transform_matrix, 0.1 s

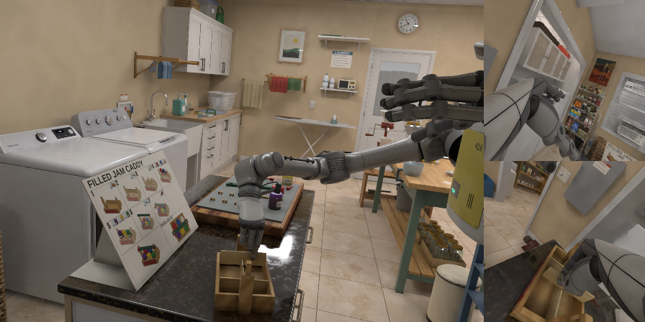R 631 109 1007, -2 11 -99, -28 95 11, 0, tips 18 45 133, 18 57 135, 7 49 68, -11 47 60. L 391 470 1434, 86 -37 -34, -49 -78 -40, 104, tips 9 10 133, 25 -112 135, 6 -113 135, -11 -113 131. Base. Camera 498 975 1465, 20 -95 -23, -97 -23 9
right matrix: -0.960 -0.279 -0.023 0.631 -0.280 0.953 0.113 0.109 -0.010 0.115 -0.993 1.007; gripper: 0.000; thumb: 0.018 0.045 0.133; index: 0.018 0.057 0.135; middle: 0.007 0.049 0.068; ring: -0.011 0.047 0.060
left matrix: 0.117 -0.488 0.865 0.391 -0.509 -0.777 -0.370 0.470 0.853 -0.396 -0.340 1.434; gripper: 0.104; thumb: 0.009 0.010 0.133; index: 0.025 -0.112 0.135; middle: 0.006 -0.113 0.135; ring: -0.011 -0.113 0.131
base: 0.000 0.000 0.000

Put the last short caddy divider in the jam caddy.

right matrix: -0.960 -0.278 -0.025 0.631 -0.279 0.953 0.121 0.109 -0.010 0.123 -0.992 1.001; thumb: 0.021 0.082 0.111; index: 0.028 0.013 0.104; middle: 0.007 0.048 0.068; ring: -0.011 0.046 0.060
left matrix: 0.116 -0.488 0.865 0.391 -0.509 -0.777 -0.370 0.470 0.853 -0.398 -0.339 1.434
